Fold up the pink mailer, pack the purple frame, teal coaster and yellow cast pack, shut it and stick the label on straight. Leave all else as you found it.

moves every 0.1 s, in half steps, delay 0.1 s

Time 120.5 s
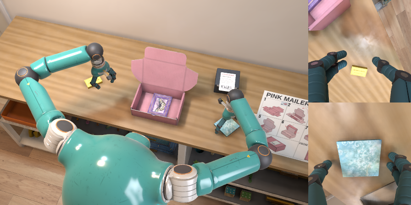C558 R577862441500600500578501563119t500431645i512568647m488567647e588793368 L428825479499600501420500439053t500535645i512465647m488465647e360772450

R500512500
hold
R500506500
hold
Rt500505500i500496500m500496500
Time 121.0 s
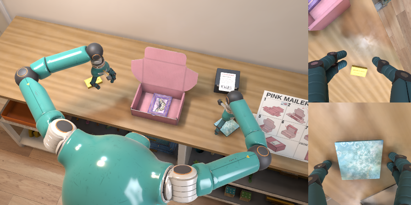C558 R576863441500600500578500563119t500431645i512568646m488567646e588794367 L428825479499600501420500439053t500535645i512465647m488465647e360772450

R500504500t500513500i500488500m500488500
R500502500
Ri500487500m500487500
Rt500507500i500487500m500487500
R499502498500500500500t500506501i500486501m500486501
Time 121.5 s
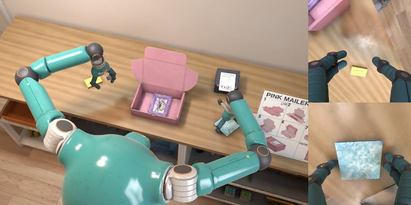C558 R577862441500600500578500563096t500442645i512556646m488555646e588794368 L428825479499600501420500439053t500535645i512465647m488465647e360772450

Rt500506501i500486501m500486501
Rt500507500i500487500m500487500
Rt500499500i500498500m500498500
Rt500506501i500495500m500495500
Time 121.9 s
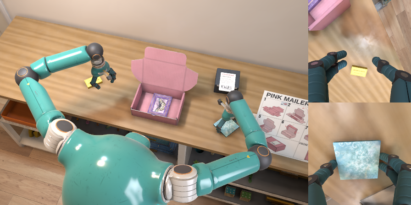C558 R576862441500600501578499563087t500443645i512548646m488547646e588794367 L428825479499600501420500439053t500535645i512465647m488465647e360772450

Rt500514501i500491500m500491500
Rt500516501i500489500m500489500
Rt500518500i500484499m500484499
R502500499t500519499
R502486499
R500470500t500518500
